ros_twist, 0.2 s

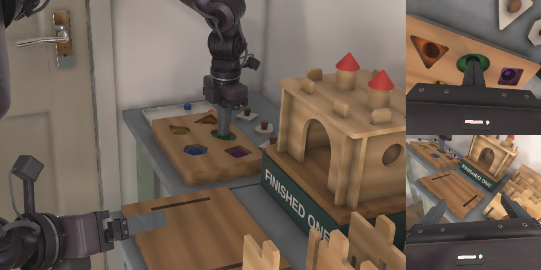R 391 -86 188, 44 85 -30, 86 -30 43, 110. L 412 518 54, 0 0 -100, 75 -67 0, 0. Base. Camera 631 -692 629, -20 88 -43, 97 22 1

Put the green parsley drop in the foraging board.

right_twist: {linear: {x: 0.000, y: 0.000, z: 0.000}, angular: {x: 0.00, y: 0.00, z: 0.00}}
right_gripper: {position: 0.110}
left_twist: {linear: {x: -0.004, y: 0.001, z: -0.041}, angular: {x: 0.00, y: 0.00, z: 0.00}}
left_gripper: {position: 0.005}
cmd_vel: {linear: {x: 0.000, y: 0.000}, angular: {z: 0.00}}
